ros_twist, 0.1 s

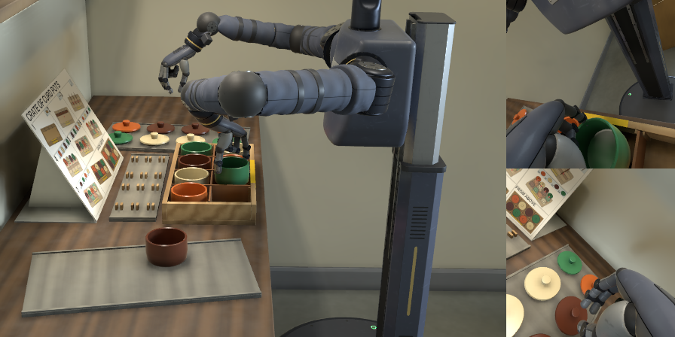R 557 -407 153, 1 1 -100, 98 19 1, 15, tips 15 32 125, 24 61 125, 6 62 125, -10 40 66, -21 39 60. L 367 70 93, 0 0 -100, 70 72 0, 53, tips 15 -1 125, 15 -93 125, 7 -45 63, -11 -43 56, -22 -42 51. Base. Camera 327 1789 762, -1 -93 -37, -100 0 2

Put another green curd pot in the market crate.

right_twist: {linear: {x: 0.000, y: 0.000, z: 0.000}, angular: {x: 0.00, y: 0.00, z: 0.00}}
right_gripper: {position: 0.015}
right_thumb: {thumb_x: 0.000, thumb_y: 0.000, thumb_z: 0.000}
right_index: {index_x: 0.000, index_y: 0.000, index_z: 0.000}
right_middle: {middle_x: 0.000, middle_y: 0.000, middle_z: 0.000}
right_ring: {ring_x: 0.000, ring_y: 0.000, ring_z: 0.000}
right_little: {little_x: 0.000, little_y: 0.000, little_z: 0.000}
left_twist: {linear: {x: 0.005, y: 0.000, z: -0.084}, angular: {x: 0.00, y: 0.00, z: 0.00}}
left_gripper: {position: 0.038}
left_thumb: {thumb_x: 0.000, thumb_y: 0.000, thumb_z: 0.000}
left_index: {index_x: 0.000, index_y: 0.000, index_z: 0.000}
left_middle: {middle_x: 0.000, middle_y: 0.000, middle_z: 0.000}
left_ring: {ring_x: 0.000, ring_y: 0.000, ring_z: 0.000}
left_little: {little_x: 0.000, little_y: 0.000, little_z: 0.000}
cmd_vel: {linear: {x: 0.000, y: 0.000}, angular: {z: 0.00}}
